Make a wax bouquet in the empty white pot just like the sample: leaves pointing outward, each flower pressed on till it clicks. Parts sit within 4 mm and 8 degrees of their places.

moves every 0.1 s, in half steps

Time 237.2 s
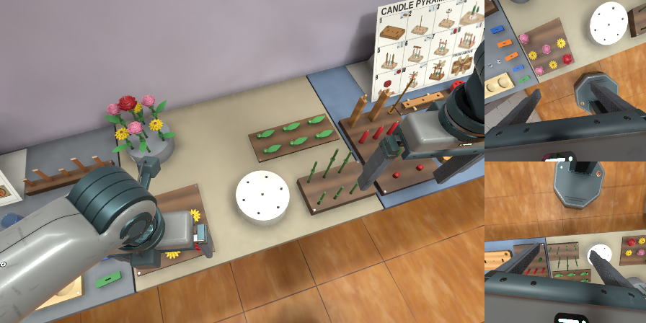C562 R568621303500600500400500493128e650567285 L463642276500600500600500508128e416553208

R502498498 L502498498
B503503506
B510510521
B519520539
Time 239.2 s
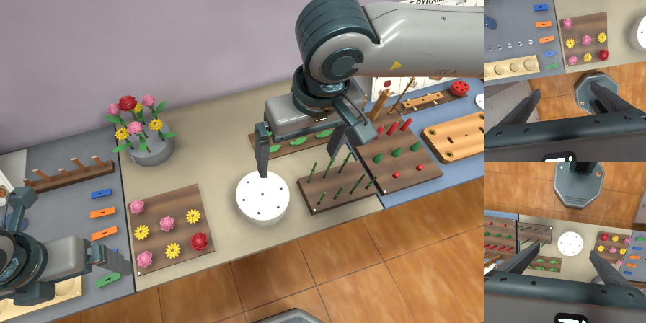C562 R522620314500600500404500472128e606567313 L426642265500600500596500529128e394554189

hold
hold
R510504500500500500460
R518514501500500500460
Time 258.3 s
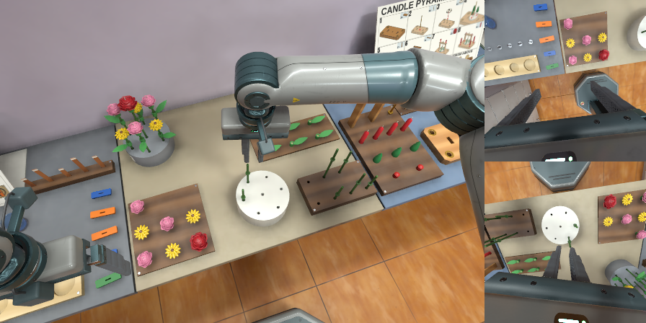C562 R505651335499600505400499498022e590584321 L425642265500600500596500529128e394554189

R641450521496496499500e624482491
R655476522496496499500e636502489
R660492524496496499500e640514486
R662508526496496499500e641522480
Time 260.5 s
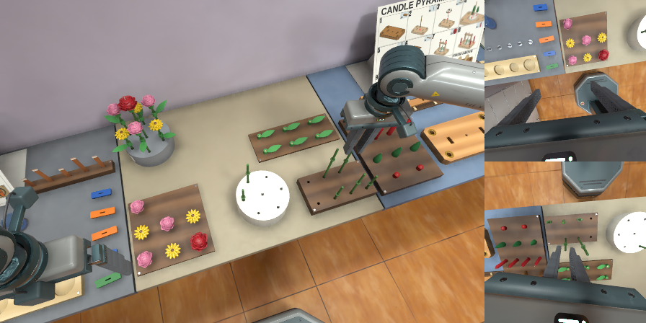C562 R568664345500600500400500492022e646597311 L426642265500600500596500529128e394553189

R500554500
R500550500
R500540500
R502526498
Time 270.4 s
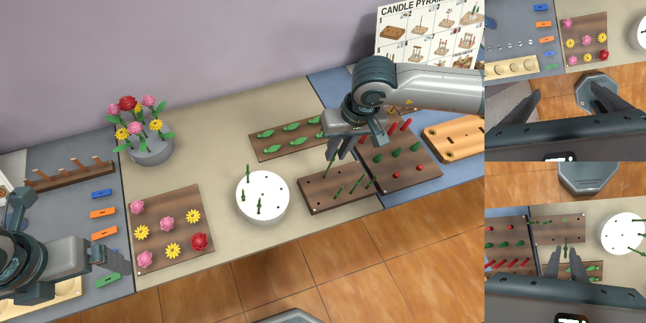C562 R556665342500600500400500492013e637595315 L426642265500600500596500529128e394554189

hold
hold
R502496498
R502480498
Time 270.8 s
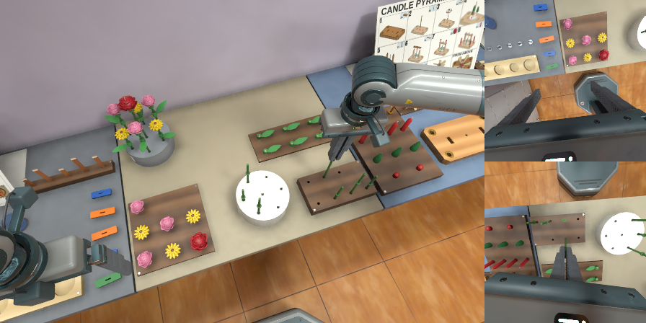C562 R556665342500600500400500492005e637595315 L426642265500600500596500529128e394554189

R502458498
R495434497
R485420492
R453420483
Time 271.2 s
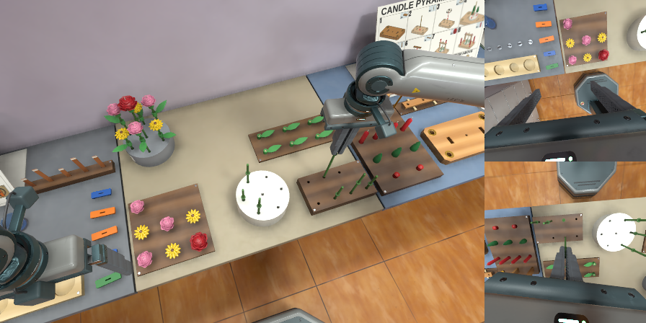C562 R555656341500600500400500492005e636592315 L426642265500600500596500529128e394554189

R417432472500502500500e423452514
R385448461500504500500
R363462454500506500500
R353470450500506500500
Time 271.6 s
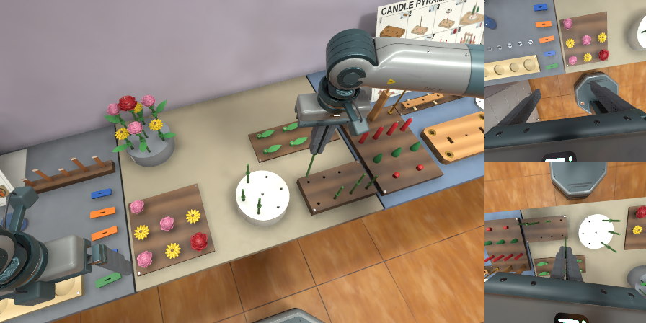C562 R537647336501600500400501494005e622584317 L426642265500600500596500529128e394554189

R353476450500506500500e363470515
R361482453500506502500e370476510
R376488458e383482504
R406496468
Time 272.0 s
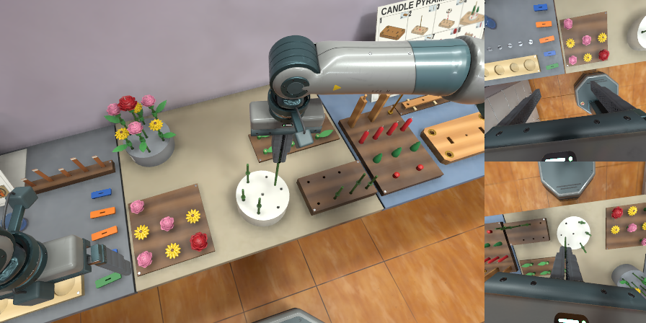C562 R515645329501600500400501497005e601580319 L426642265500600500596500529128e394554189

R436506478500502502500
R468510487
R487512494
hold
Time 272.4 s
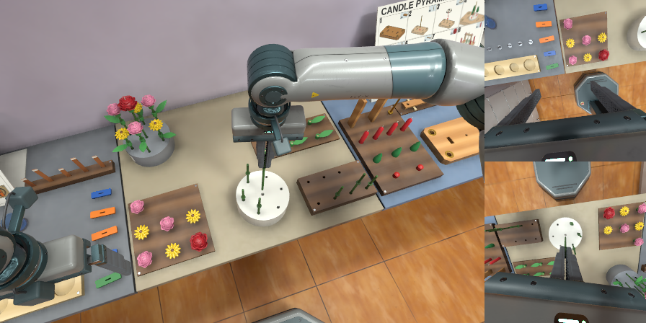C562 R509646327500600500400500498005e594580319 L426642265500600500596500529128e394554189

R502504498
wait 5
R504498499
hold
hold
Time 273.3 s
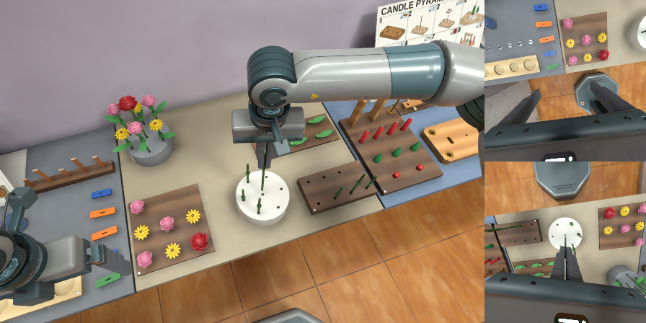C562 R509647327500600500400500498005e594580320 L426642265500600500596500529128e394554189

R504500497
R503504493502500500500
R505506491504500501500
R504508489
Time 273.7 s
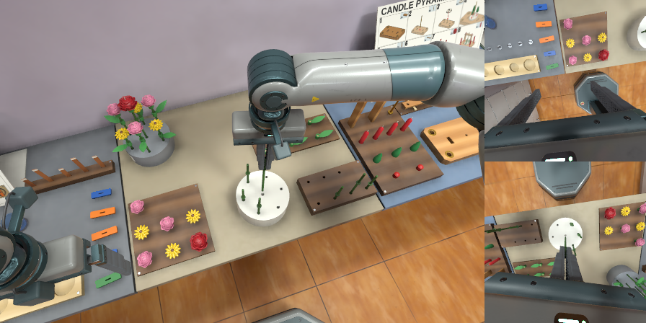C562 R509648327500600501400500498005e594581320 L426642265500600500596500529128e394554189

R504508489504500501500
R504508489504500499500
R502510490
R503512491
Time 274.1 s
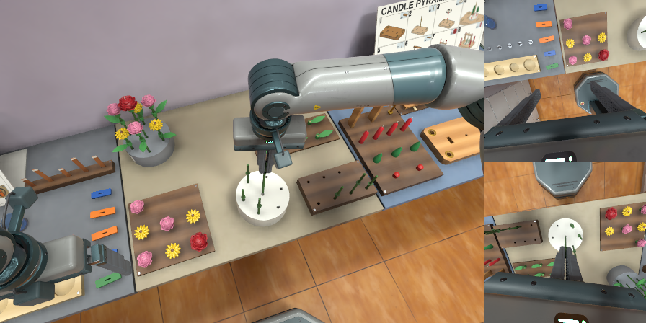C562 R509649325500600503400500498005e594581320 L426642265500600500596500529128e394554189

R503512495
R504514497
R504514499
R502514498
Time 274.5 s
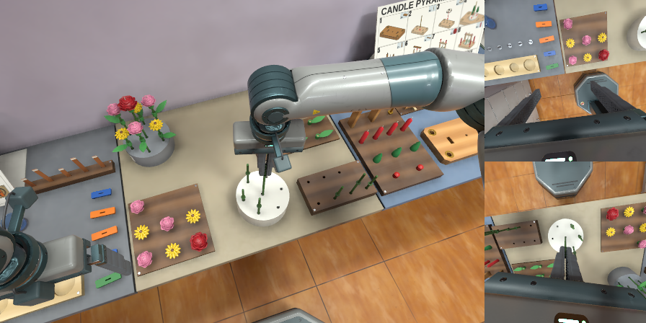C562 R509652325500600503400500498005e594582320 L426642265500600500596500529128e394554189

R502514498
R502516498
R504514499
R504514499
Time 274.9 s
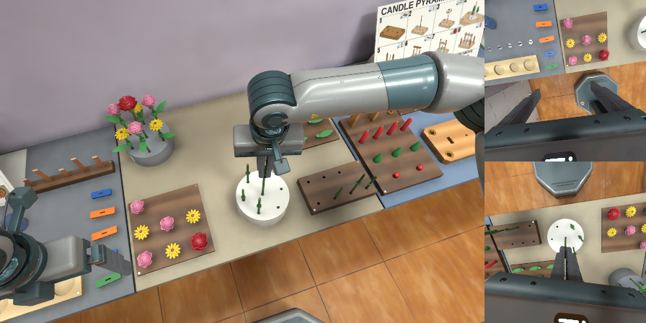C562 R509654325500600504400501498005e594583320 L426642265500600500596500529128e394554189

R504514499
R502514498
R502514498
R502514500
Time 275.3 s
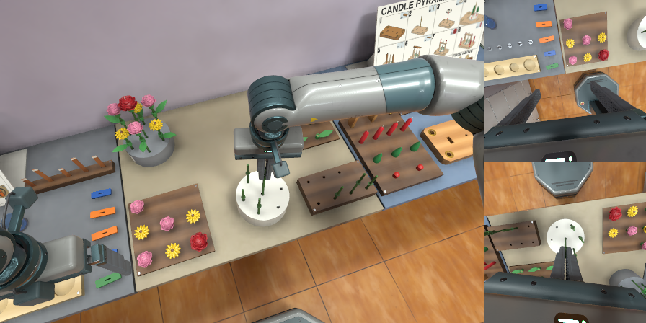C562 R509657325501600503400501498005e594585321 L426642265500600500596500529128e394554189

R502514500
R504514499
R504514499
R504512497502500502517
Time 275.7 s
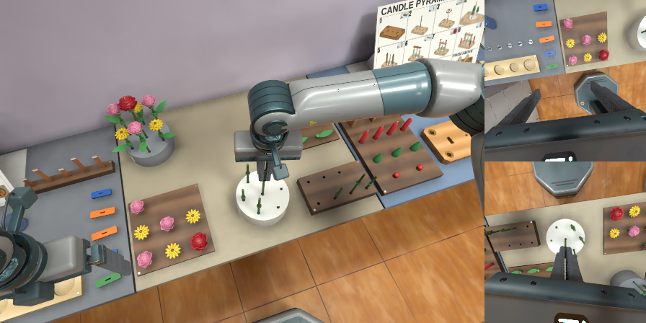C562 R509659325500600503400500498005e594586321 L426642265500600500596500529128e394554189

hold
hold
R502500500500500500500
hold
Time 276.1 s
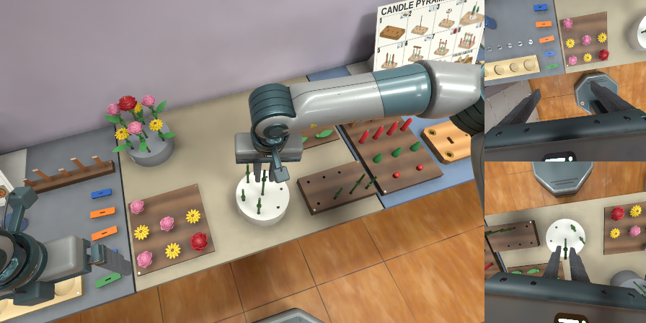C562 R509660325500600504400500498022e594586322 L426642265500600500596500529128e394554189

hold
hold
R502498498
R502492498
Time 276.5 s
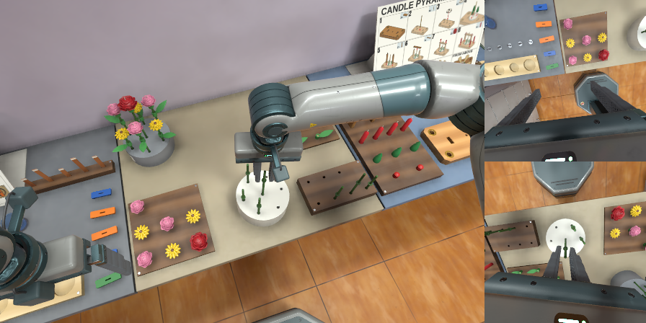C562 R509660325500600504400500498022e594587322 L426642265500600500596500529128e394554189

R502476498e495482495
R504456497
R506438497
R514434498
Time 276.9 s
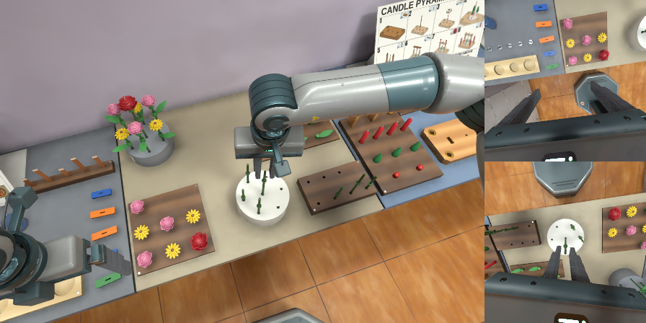C562 R509654325500600504400500498022e595583320 L426642265500600500596500529128e394554189

R536448498
R566472498498498500500
R603500496498496500500
R629522494e620520493
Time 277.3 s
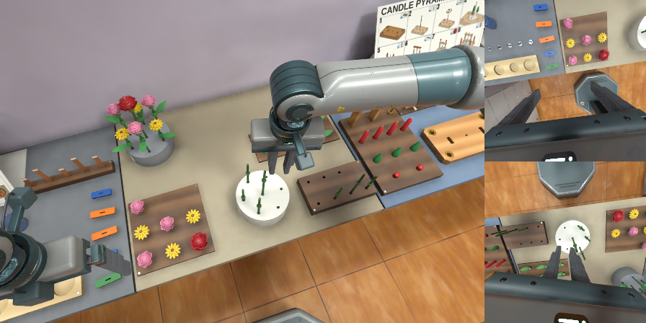C562 R520650325500600503400500497022e603581319 L426642265500600500596500529128e394554189

R645538494496494499500e634530489
R649548493496494499500
R647554493496494499500
R642556492496494499500
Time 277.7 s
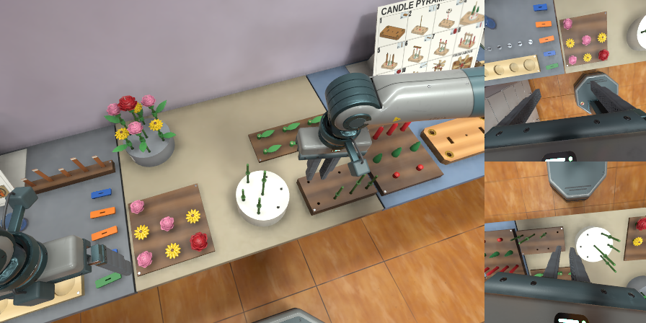C562 R542657324500600502400500494022e625586317 L426642265500600500596500529128e394554189

R631556494
R610554493e598542469
R578546496498498498500
R546538497
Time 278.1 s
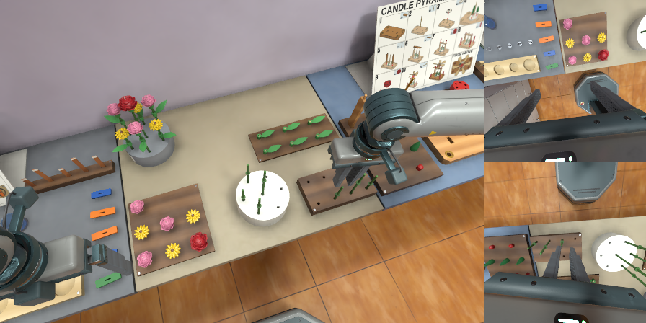C562 R559666323500600500400500492022e642593312 L426642265500600500596500529128e394554189

R522528499
R510520498
hold
hold
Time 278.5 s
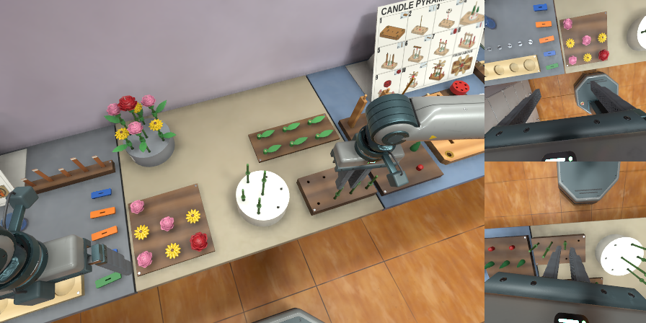C562 R561669323500600500400500492022e645596311 L426642265500600500596500529128e394553189

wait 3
R500498498
R498498498
hold
hold
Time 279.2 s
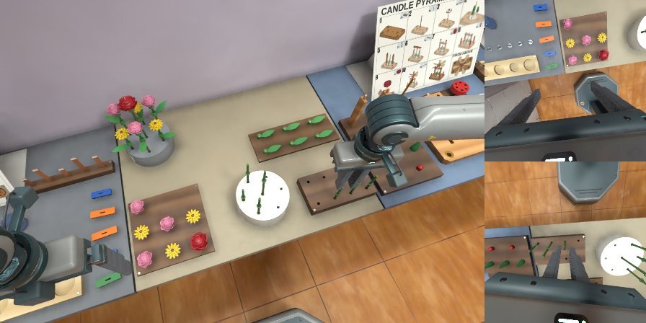C562 R560669323500600500400500492022e644596311 L426642265500600500596500529128e394553189

hold
R500514500
R500532502
R500552502
R500562502
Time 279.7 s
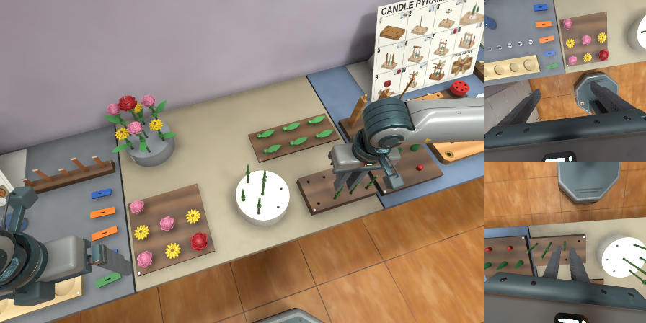C562 R560673324500600500400500492022e644598312 L426642265500600500596500529128e394553189

R500556500
R502546498e501518504
R502530498e500510502
R502520498
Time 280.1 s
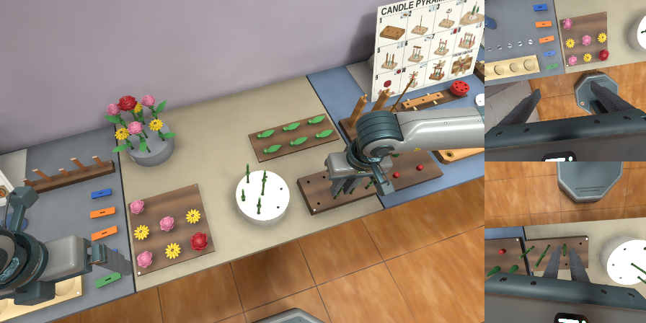C562 R560681324500600500400500492022e644602313 L426642265500600500596500529128e394554189

hold
R500504500500500502478
hold
hold
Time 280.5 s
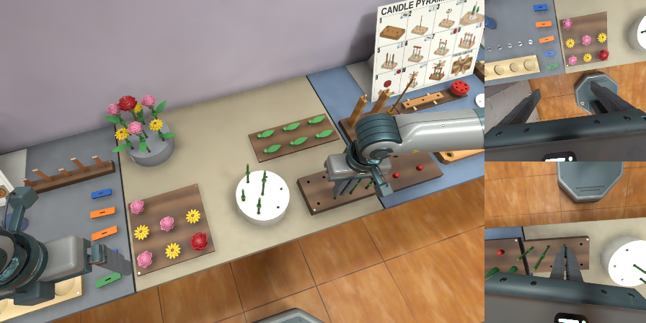C562 R560682324500600500400500492005e644602313 L426642265500600500596500529128e394554189

R500500498500500500500
R500496498
R500480498
R498458498
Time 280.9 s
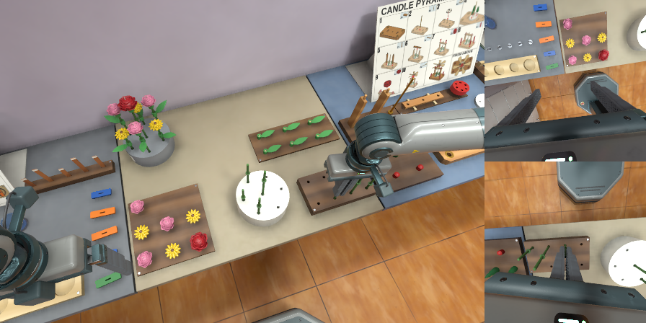C562 R560682324501600500400501492005e643602313 L426642265500600500596500529128e394554189

R494432499
R480418503
R448418514500502502500
R413430526502504500500e412456530
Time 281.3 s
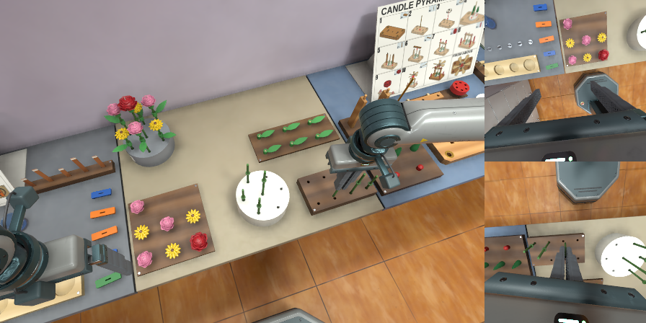C562 R558671325500600500400500492005e642597313 L426642265500600500596500529128e394554189

R381448539502506500500e377462541
R361462544502506500500e359468542
R351470547502506500500e348476538
R349476546504506501500
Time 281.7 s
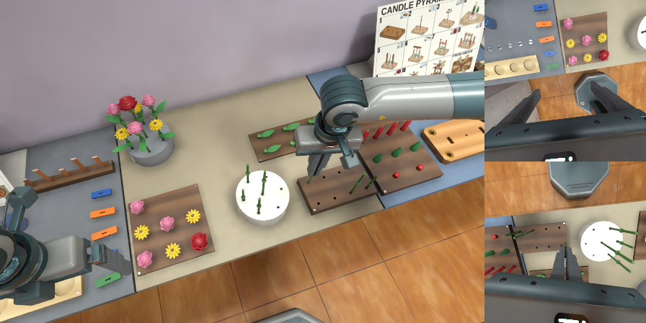C562 R538664332501600500400501495005e621591319 L426642265500600500596500529128e394553189

R357480544504506501500
R373486540
R404496531
R434506520
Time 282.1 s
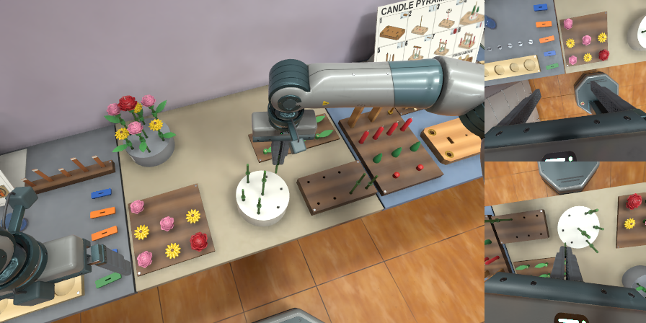C562 R517662338501600501400501498005e600590322 L426642265500600500596500529128e394554189

R465512511
R487514506
hold
hold
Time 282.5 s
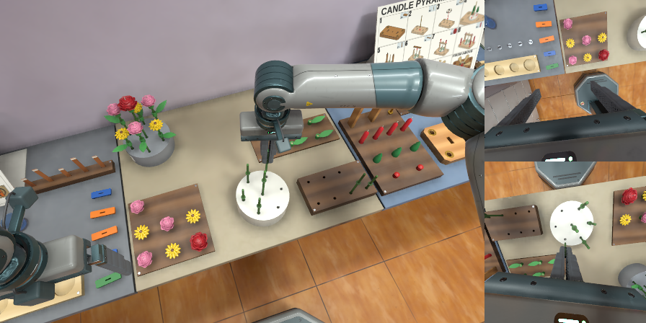C562 R512664340500600502400501498005e596592323 L426642265500600500596500529128e394554189

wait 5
R504498497
hold
hold
hold
hold
R503502495
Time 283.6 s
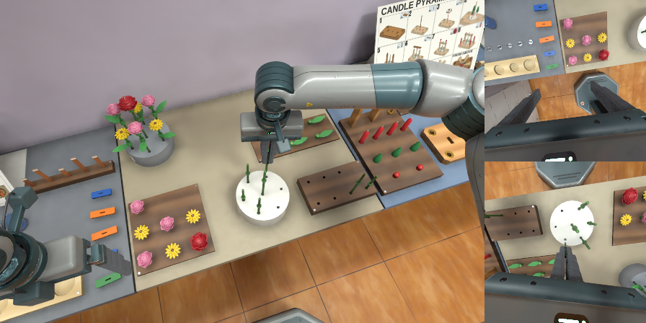C562 R512664340500600502400501498005e596592323 L426642265500600500596500529128e394554189

R503506493502500500500
R504510489
R504510489
R502510490502500500500
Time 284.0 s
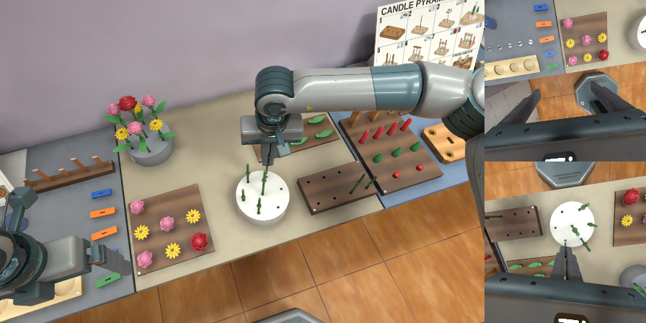C562 R512666339501600503400501498005e596592323 L426642265500600500596500529128e394554189

R503510491
R503512493
R503512495
R502512498
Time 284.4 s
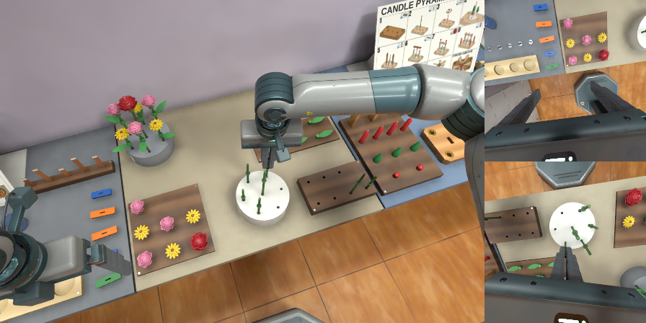C562 R513668338501600503400501498005e596593323 L426642265500600500596500529128e394554189

R502512498
R502512498
R502514498
R502512500
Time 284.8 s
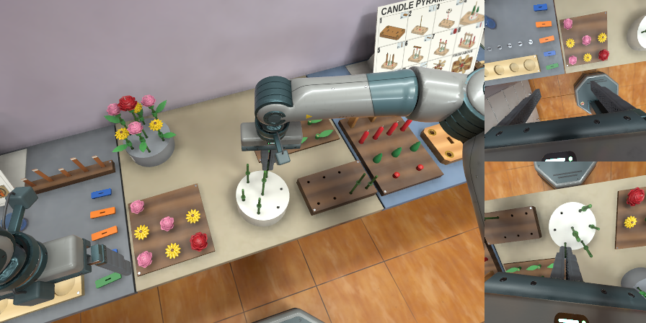C562 R512670338501600503400501498005e596594324 L426642265500600500596500529128e394554189

R504512499
R504512499
R504514499
R502514500
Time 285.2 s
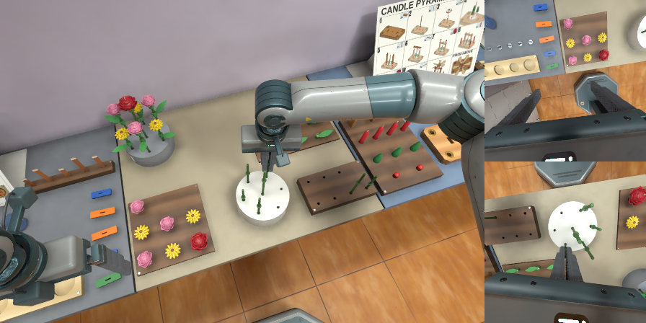C562 R513672338501600503400501498005e596596324 L426642265500600500596500529128e394554189

R502514500
R502514500
R502514500e494502501
R504512499
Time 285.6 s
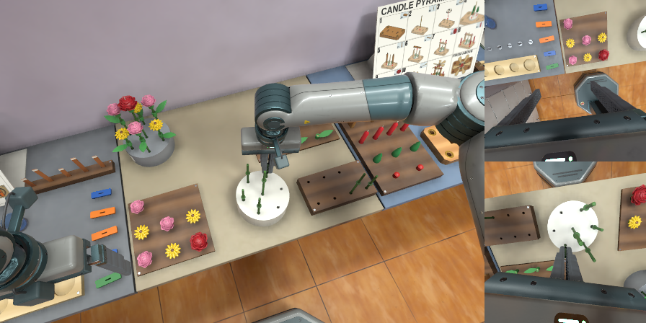C562 R512675338501600503400501498005e596597324 L426642265500600500596500529128e394554189

R504512499
R504512499
R502512500502500500517
R502508500
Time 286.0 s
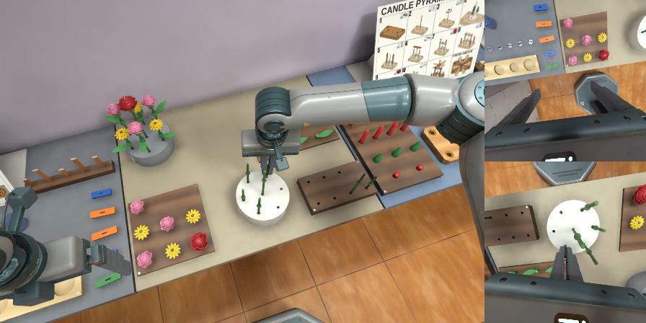C562 R513677338501600503400501498019e596597324 L426642265500600500596500529128e394553189

R502504498
hold
hold
hold
